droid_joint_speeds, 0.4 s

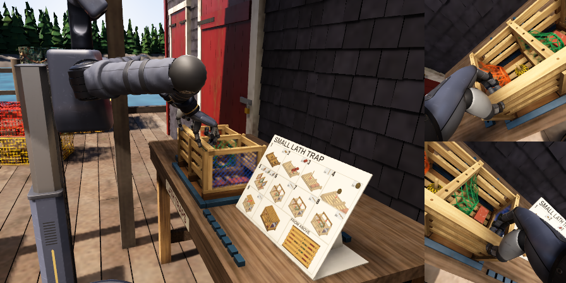R joints 100 49 -112 133 47 -75 94, 455 -154 217, -1 -1 -100, 100 -1 -1, 22, tips 15 27 124, 24 64 125, 6 64 125, -10 42 56, -22 41 51. L joints 98 44 -109 131 47 -76 96, 457 123 216, -1 -1 -100, -100 1 1, 22, tips 15 -27 124, 24 -64 126, 6 -64 125, -10 -43 56, -22 -42 51. Torso joints 820. Base. Camera 80 -1227 545, 34 90 -27, 94 -35 2

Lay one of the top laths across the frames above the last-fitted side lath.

[0.00, 0.00, 0.00, 0.00, 0.00, 0.00, 0.00, 0.69, 0.000, -0.012, 0.001, 0.001, 0.013, 0.001, 0.000, 0.013, 0.001, 0.000, 0.000, 0.000, 0.000, 0.000, 0.000, 0.00, 0.00, 0.00, 0.00, 0.00, 0.00, 0.00, 0.69, 0.000, 0.017, 0.002, 0.000, -0.012, 0.001, 0.000, -0.012, 0.002, 0.000, 0.000, 0.000, 0.000, 0.000, 0.000, 0.000, 0.000, 0.000, 0.000]
